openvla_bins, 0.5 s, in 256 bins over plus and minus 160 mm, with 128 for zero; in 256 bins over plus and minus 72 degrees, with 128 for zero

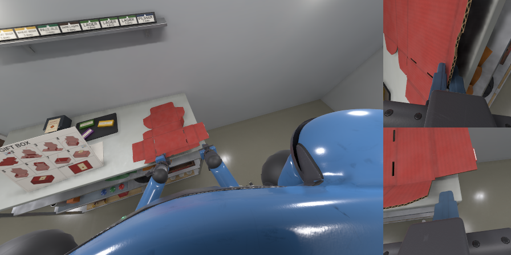R 83 126 848, -13 -21 97, 94 -33 6, 0. L -180 187 833, -12 -22 97, 29 92 25, 7. Base. Head -17 58. Camera 846, 0 -53 -85

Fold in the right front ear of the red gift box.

87 120 120 128 128 128 4 128 128 128 128 128 128 0 128 128 128 128 128
